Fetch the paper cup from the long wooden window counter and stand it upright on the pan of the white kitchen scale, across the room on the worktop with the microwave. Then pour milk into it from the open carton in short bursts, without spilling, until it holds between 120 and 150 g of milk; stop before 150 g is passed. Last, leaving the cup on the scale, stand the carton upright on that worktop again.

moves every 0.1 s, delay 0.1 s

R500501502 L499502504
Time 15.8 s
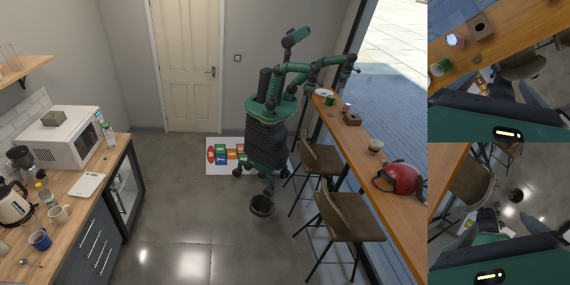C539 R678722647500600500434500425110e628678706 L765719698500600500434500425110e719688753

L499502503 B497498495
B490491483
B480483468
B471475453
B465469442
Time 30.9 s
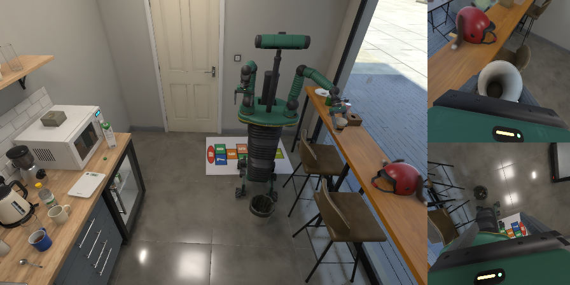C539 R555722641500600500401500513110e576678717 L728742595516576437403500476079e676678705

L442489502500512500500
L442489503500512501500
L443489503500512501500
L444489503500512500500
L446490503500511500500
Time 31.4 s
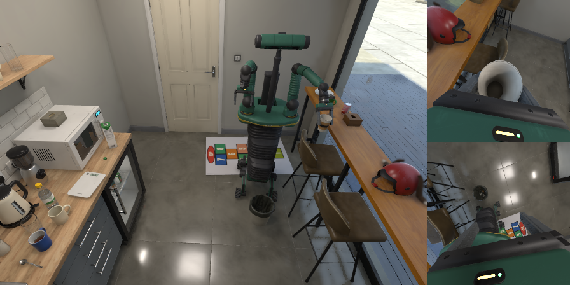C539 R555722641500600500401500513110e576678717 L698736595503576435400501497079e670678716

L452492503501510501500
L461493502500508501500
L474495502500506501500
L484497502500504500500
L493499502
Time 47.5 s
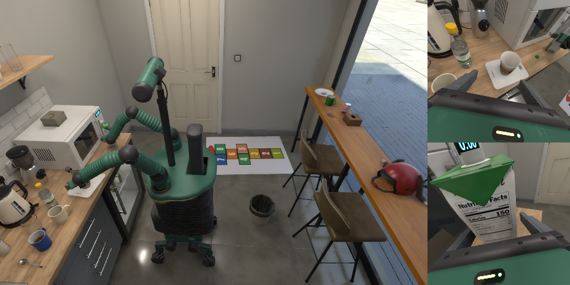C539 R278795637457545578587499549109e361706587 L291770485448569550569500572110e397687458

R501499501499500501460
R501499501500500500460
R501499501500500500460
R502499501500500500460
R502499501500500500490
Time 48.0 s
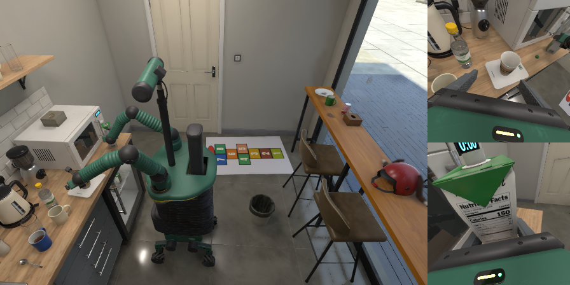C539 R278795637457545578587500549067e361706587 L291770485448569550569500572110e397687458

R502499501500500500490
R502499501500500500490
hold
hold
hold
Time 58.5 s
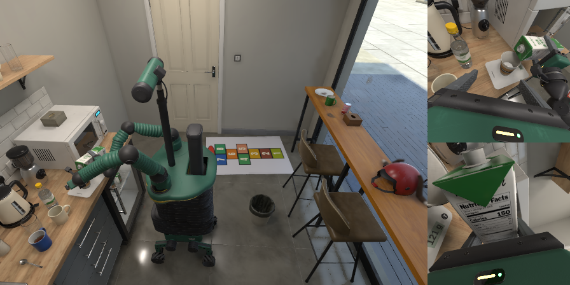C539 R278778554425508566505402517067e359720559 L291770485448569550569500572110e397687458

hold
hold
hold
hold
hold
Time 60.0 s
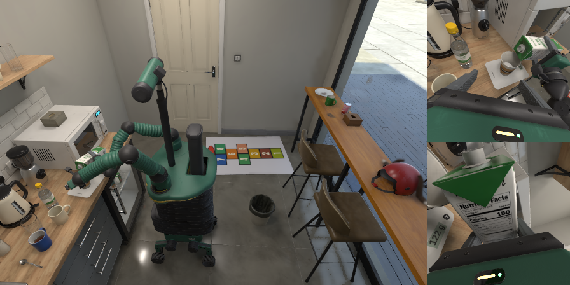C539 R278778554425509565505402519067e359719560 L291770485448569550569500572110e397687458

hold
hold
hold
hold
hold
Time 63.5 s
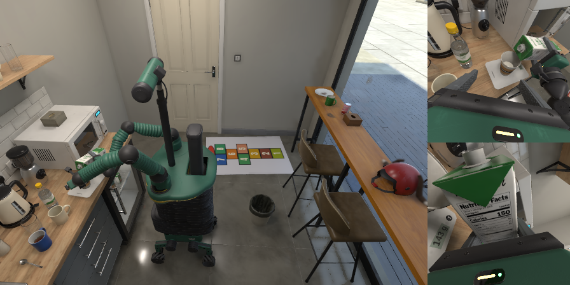C539 R278779554425511565506403523067e358720560 L291770485448569550569500572110e397687458

hold
hold
hold
hold
hold
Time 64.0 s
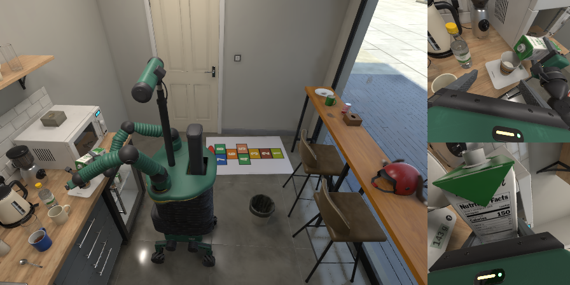C539 R278779554425511565506403523067e358720561 L291770485448569550569500572110e397687458

hold
hold
hold
hold
hold
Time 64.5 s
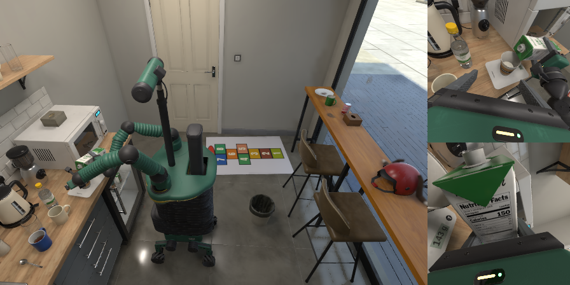C539 R278779554425511565506403523067e358720560 L291770485448569550569500572110e397687458

R502498500498500501500
R502498499495500502500
R501498497491500503500
R500499496487500503500
R500500495485500504500
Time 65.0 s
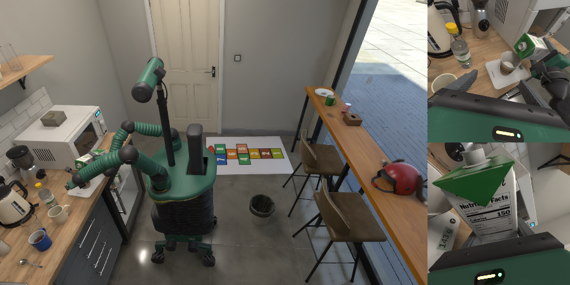C539 R278780552425515564509406533067e359719561 L291770485448569550569500572110e397687458

R500501494484500505500
R499504493483500505500
R499506492482500504500e497499509
R499505492483500504500
R499503493483500505500
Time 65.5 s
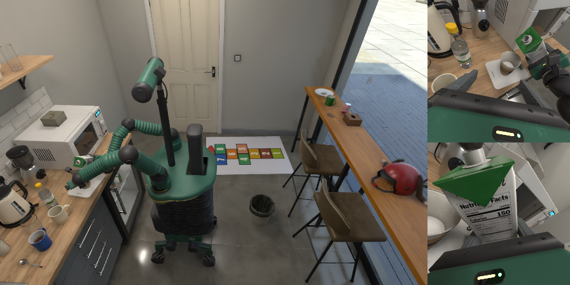C539 R277783548423530556517425564067e358716566 L291770485448569550569500572110e397687458

R500500494483500505500
R501496498483500505500
R502494507484501505500
R504493519484502505500
R506493533484505506500e507483530
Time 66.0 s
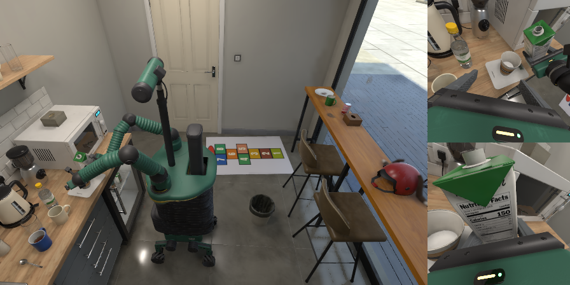C539 R277783549420539545524451584067e361709575 L291770485448569550569500572110e397687458

R507493546485507506500
R508493552486507506500
R509493553486507506500
R509493554486509505500
R508494554487510505500e516487528
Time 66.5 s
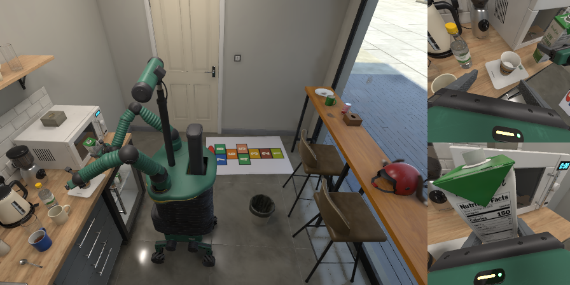C539 R279781573420543543537478590067e367700589 L291770485448569550569500572110e397687458

R506496554490511505500
R504497555492512504500
R503499556493515503500
R502500556495517503500
R500501554498517502500
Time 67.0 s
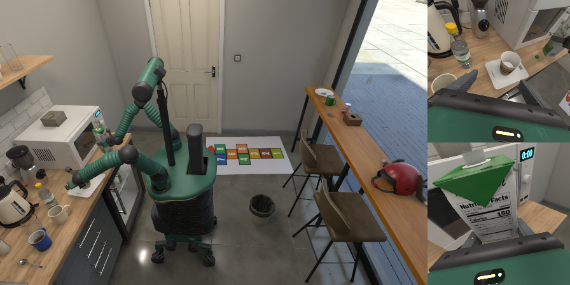C539 R281781602429545553559497581067e374695601 L291770485448569550569500572110e397687458

R498502551499518501500
R498503547500517500500e487515512
R499503544500516500500
R499505539500515500500
R499508533500513501500
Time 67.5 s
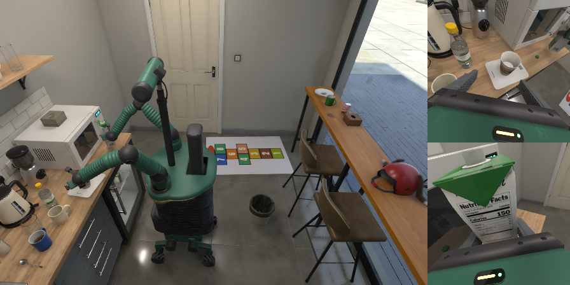C539 R279783628448545573581499559067e369701607 L291770485448570550569500572110e397687458

R500513523501509501500
R501518514500505500500
R502518506500502500500
R502514501
R502510498
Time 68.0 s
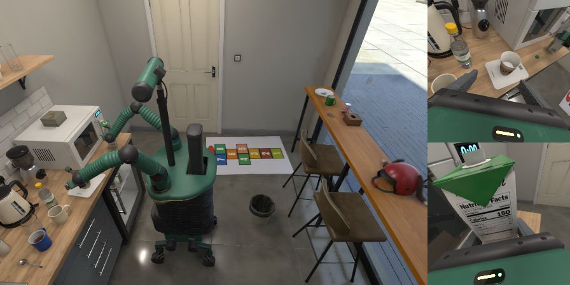C539 R279793638458545579588499548067e362710609 L291770485448570550569500572110e397687458

R502506499
hold
R501499500
hold
hold
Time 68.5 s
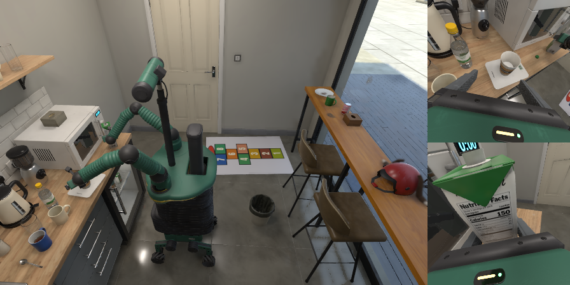C539 R279795638457545579588499548067e361712609 L291770485448569550569500572110e397687458

R501500500499500500540
R501500500499500500540
R501499500500500500537
hold
hold
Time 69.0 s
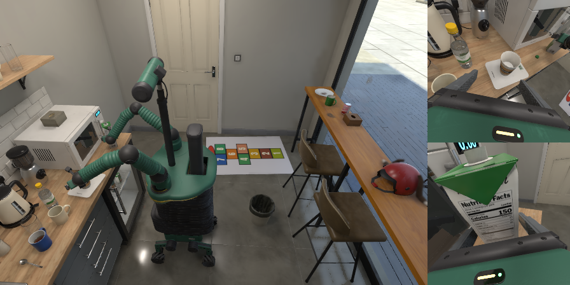C539 R278795637457545578588499548108e361712609 L291770485448569550569500572110e397687458

hold
hold
hold
R503497498 L503497500
R505495494 L505495500
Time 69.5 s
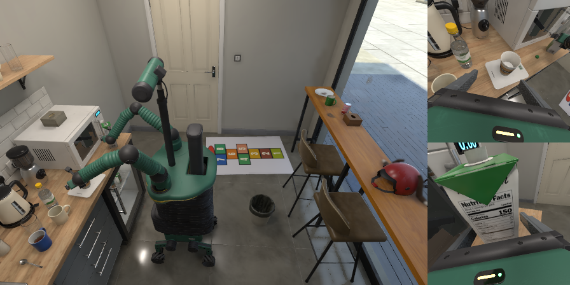C539 R279795637457545578588499548109e361712609 L291770485448569550569500572110e397687458

R509490486e503495497 L509490500
R514485477e505491494 L514485500
R518481471 L519481500
R520477466 L523477500
R520475464 L524476499
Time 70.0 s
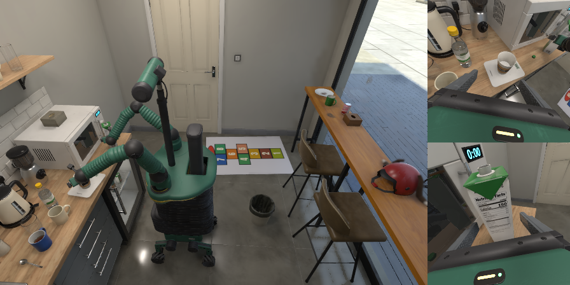C539 R285789626457545578587499549109e363707606 L298764485448570549569500573110e402683464

R519474466 L523478500
R516475471 L519481501
R513479477 L515485501
R509484483 L511488501
R507489489 L508492501
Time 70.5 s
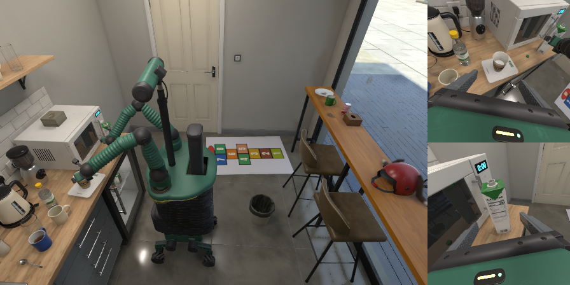C539 R293777610457545578587499549109e370698598 L308754484448570549569500573110e409678482

R504493494 L505495501
hold
R501498500
hold
hold
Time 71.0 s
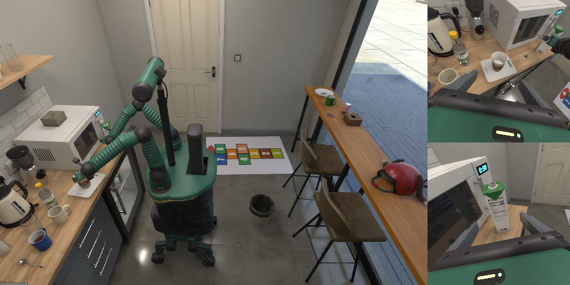C539 R295775608457545578588499548109e371697596 L309753484448569550569500572110e409678486

hold
hold
hold
hold
hold
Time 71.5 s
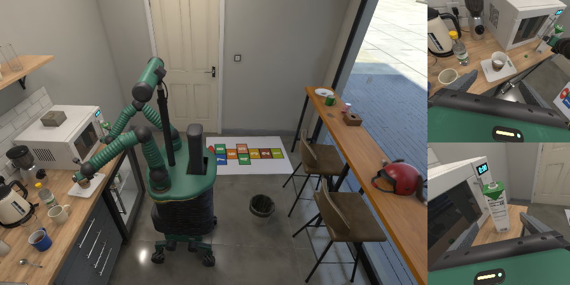C539 R295775608457545578588499548109e371697596 L309753484448569550569500572110e409678486

hold
hold
hold
hold
hold
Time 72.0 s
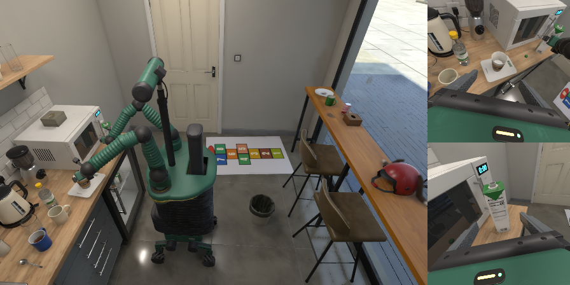C539 R295775608457545578588499548109e371697596 L309753484448569550569500572110e409678486

hold
hold
hold
hold
hold
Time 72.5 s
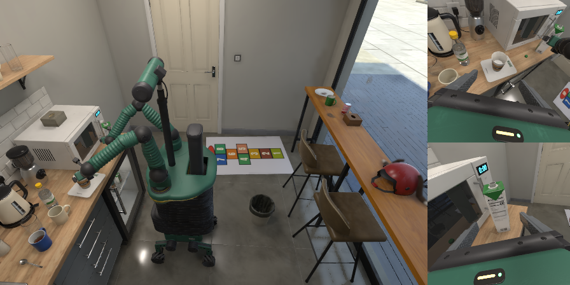C539 R295775608457545578588499548109e371697596 L309753484448569550569500572110e409678486

done
